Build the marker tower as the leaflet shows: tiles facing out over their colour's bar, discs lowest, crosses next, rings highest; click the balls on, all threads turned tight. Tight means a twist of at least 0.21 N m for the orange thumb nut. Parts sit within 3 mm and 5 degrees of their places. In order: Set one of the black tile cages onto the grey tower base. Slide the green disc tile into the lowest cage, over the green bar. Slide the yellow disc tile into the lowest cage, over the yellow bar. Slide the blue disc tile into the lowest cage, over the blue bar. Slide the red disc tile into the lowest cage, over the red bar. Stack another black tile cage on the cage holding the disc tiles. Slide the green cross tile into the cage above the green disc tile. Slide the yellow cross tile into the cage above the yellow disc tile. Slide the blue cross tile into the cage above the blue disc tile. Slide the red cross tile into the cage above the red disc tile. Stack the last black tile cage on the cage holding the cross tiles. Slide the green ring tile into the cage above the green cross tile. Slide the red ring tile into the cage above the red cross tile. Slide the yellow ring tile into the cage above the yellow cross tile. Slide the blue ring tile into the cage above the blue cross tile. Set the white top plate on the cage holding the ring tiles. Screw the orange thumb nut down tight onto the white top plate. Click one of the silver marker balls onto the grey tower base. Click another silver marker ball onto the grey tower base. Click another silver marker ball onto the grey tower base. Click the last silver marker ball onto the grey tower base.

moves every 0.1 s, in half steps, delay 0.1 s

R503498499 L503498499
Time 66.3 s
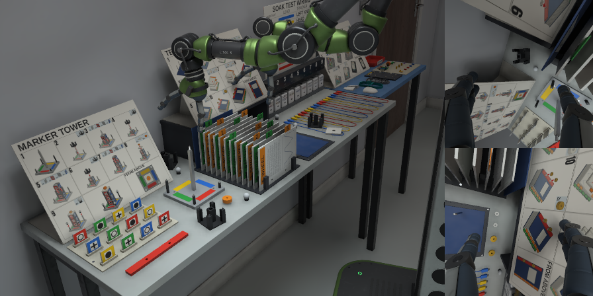C525 R519626653453588506419454536126t500425646i512574647m488574647e616581641 L458625594456588518581548467126t500575645i512426647m488426647e549562557

R504500500501496503500 L503488499
R506502501501488505500t500501500i500499500m500499500 L503476499
R519504504507474508500t500509500i500491500m500491500 L503454499
R534502505511458509500t500506502i500496501m500496501 L504436500t500499500i500501500m500501500
R561496507518442508500t500518505i500487504m500487504 L507432500501506505500t500491500i500509500m500509500
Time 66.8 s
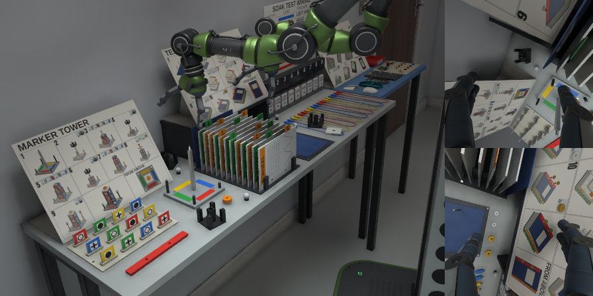C525 R522626654449586502417449523119t500431646i512567647m488567647e620582641 L458618594456588518581548467126t500575645i512426647m488426647e549562557

R583488508527430506500t500503499i500497499m500497499 L514442496502514513500t500493502i500504501m500504501
R604480507533422503500t500499498i500499499m500499499 L535456488501528522500t500482505i500513504m500513504
R619474506539420497500t500495496i500502497m500502497 L560462479497544529500t500497499i500504499m500504499
R625464503542422492500t500500499i500500499m500500499 L594468469491556532500t500500498i500502499m500502499
R631458501545424486500t500518502i500487502m500487502 L621472461482562531500t500505497i500498498m500498498
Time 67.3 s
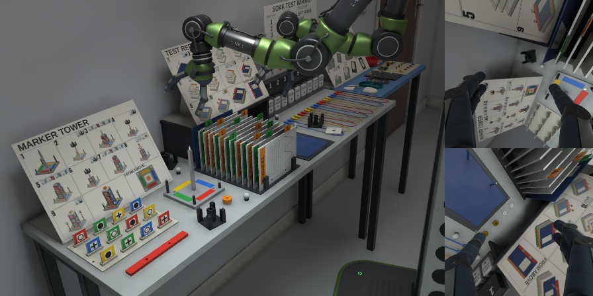C525 R543622655449586493422451462113t500434646i512564647m488564647e641586637 L466608591448580529563559449109t500563647i512437648m488437648e562573552

R630450498547424483500t500501500i500499500m500499500 L636478456473564526500t500498500i500501500m500501500
R631446497546424480500t500511501i500492501m500492501 L640484456466562522500t500481502i500514502m500514502
R625444495545426477500t500492498i500505498m500505498 L642488457464560519500t500499499i500501499m500501499
R619444494541428477500i500504499m500504499 L642490457462556515500t500492501i500506501m500506501
R602448494535432479500 L642492457460556514500t500510498i500494498m500494498
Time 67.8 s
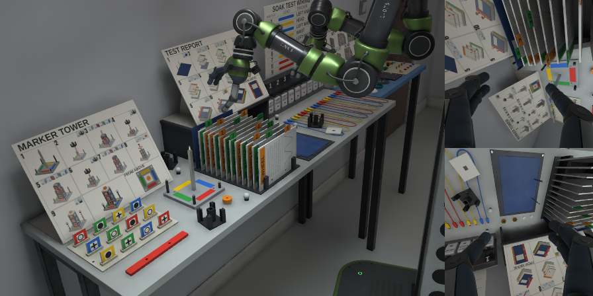C525 R572611654465594499454482413104t500439646i512560647m488560647e664586635 L497604582450579535521550416099t500558647i512441648m488441648e592585541

R584456495529440482500 L642492457458556513500
R558468496521452487500 L642494457457556510500
R534478497513466489500 L642496457455556506500t500503499
R515488497507480492500 L638498457455560502500i500499500m500499500
R505494499503490495500 L632498458455562497500
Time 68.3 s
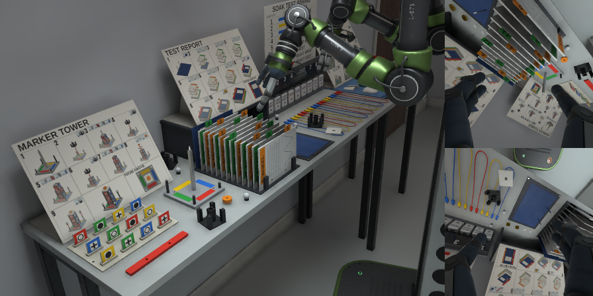C525 R584604654475597503486499401109t500436645i512563647m488563647e675583636 L529603572458586528477520405109t500564645i512438646m488438646e618586525

R501498498 L616500463458562490500
L593500470461556484500
L562502480470544480500
L534502489479532481500
L514502499487520486500
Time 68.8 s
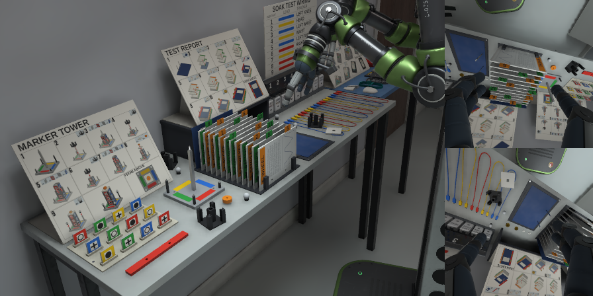C525 R585603654476597503487500401109t500436645i512563647m488563647e675583636 L548603566477596516443500418110t500564645i512437647m488437647e626583514

hold
hold
L501500498
hold
hold
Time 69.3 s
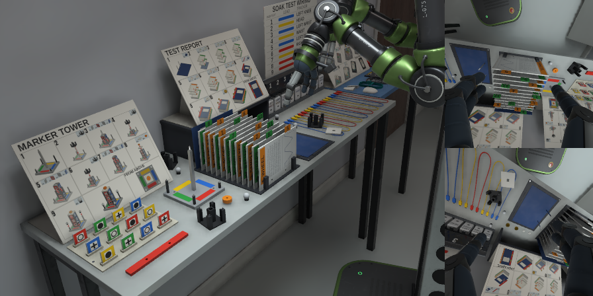C525 R584604654476597503487500401109t500436645i512563647m488563647e675583636 L548603566481597515439500421110t500564645i512437647m488437647e625583515

hold
hold
B501504498
B502511496
B503519494
B505527491
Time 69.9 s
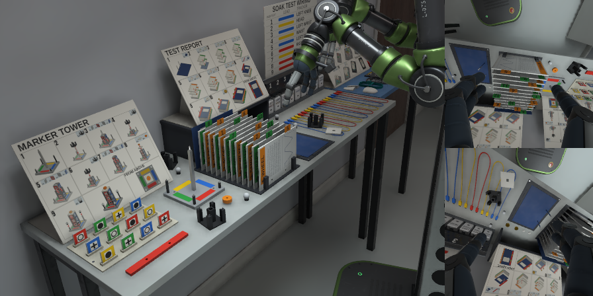C525 R584604653476597503487500401109t500436645i512563647m488563647e673583632 L547603565480597514439499421110t500564645i512437647m488437647e622583512

B506534488
B507541486
B508546484
B510551482
B511556481
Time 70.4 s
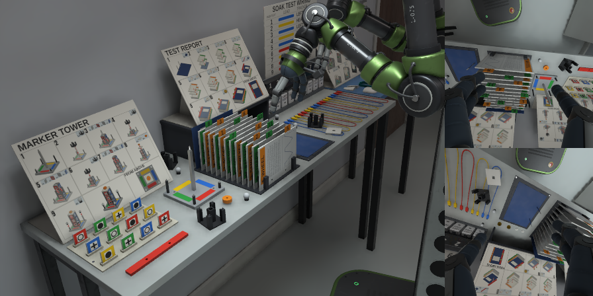C525 R576604637476597504482500402109t500436645i512563647m488563647e663583611 L535603551481597516435500424110t500564645i512437647m488437647e606583494

B511560479
B512563478
B513566477
B513568477
B513568477
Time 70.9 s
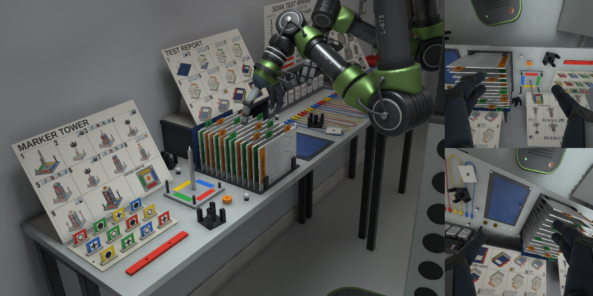C525 R562604614477597506474500404109t500436645i512563647m488563647e647583581 L514603532483597517429500430110t500564645i512437647m488437647e580583469

B513567477
B512566477
B512565477
B512562478
B511558480
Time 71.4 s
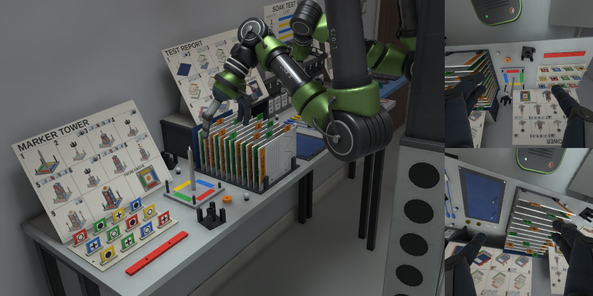C525 R545603591477597508465500406109t500436645i512563647m488563647e627583551 L490603513484597519423500436110t500564645i512437647m488437647e550583445

B510554481
B509549483
B508543485
B507537487
B506530489
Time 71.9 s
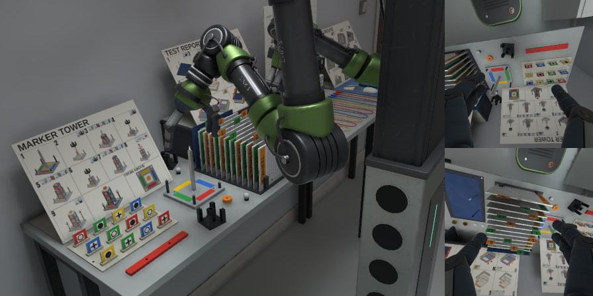C525 R530603575478597510459500409109t500436645i512563647m488563647e611583531 L470604501486597520419500441110t500564645i512437647m488437647e528583430

B504523492
B502515495
B501508498
hold
hold
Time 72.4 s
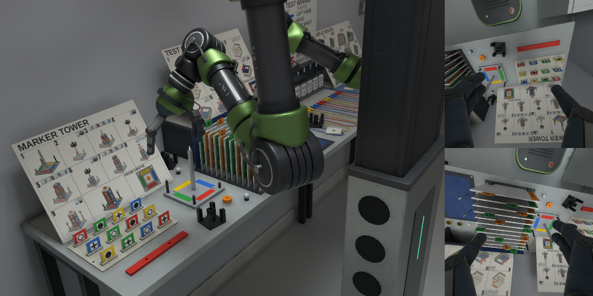C525 R525603569478597510457500410109t500436645i512563647m488563647e606583525 L464604497486597520418500443110t500564645i512437647m488437647e522583425

hold
hold
hold
R499498497t500501500 L499502497t500499500i500501500m500501500
R505496507500506500500t500510500i500492500m500492500 L503508502503500502500t500490500i500509500m500509500
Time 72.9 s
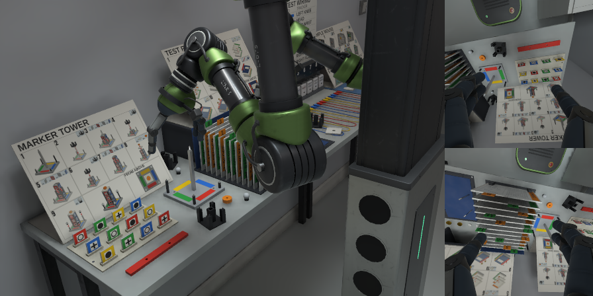C525 R526604570478597510457500410109t500436645i512563647m488563647e606583525 L464603497486597520418500443110t500564645i512437647m488437647e522583425

R516494521498512499500t500512500i500489500m500489500 L511518509505498503500t500488500i500512500m500512500
R538494547497520498500t500512500i500489500m500489500 L522540522509498505500t500488500i500512500m500512500
R558494572497524498500t500512500i500489500m500489500 L530564531509498508500t500488500i500512500m500512500
R577498595498528499500t500512500i500489500m500489500 L539590541511498509500t500488500i500512500m500512500
R591500607501530498500t500512500i500489500m500489500 L543606545511496509500t500488500i500512500m500512500
